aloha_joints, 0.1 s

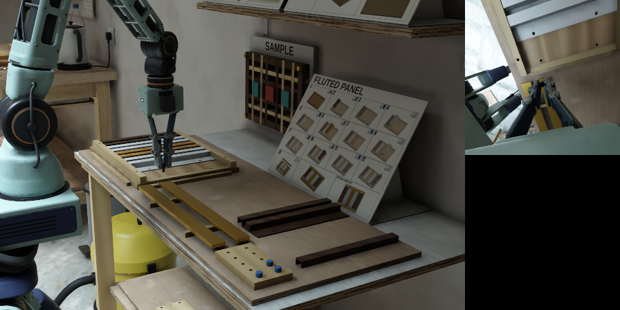R joints 2 11 22 127 -7 44 -64, 372 116 951, 0 -1 -100, 100 -1 0, 10. Torso joints 340. Base. Camera -220 -1288 1418, 47 83 -29, 87 -49 0
[0.029, 0.191, 0.391, 2.209, -0.116, 0.765, -1.121, 0.08, 0.340, 0.000, 0.000, 0.000]

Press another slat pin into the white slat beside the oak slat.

[-0.078, 0.255, 0.421, 2.132, -0.148, 0.781, -0.969, 0.00, 0.340, 0.000, 0.000, 0.000]
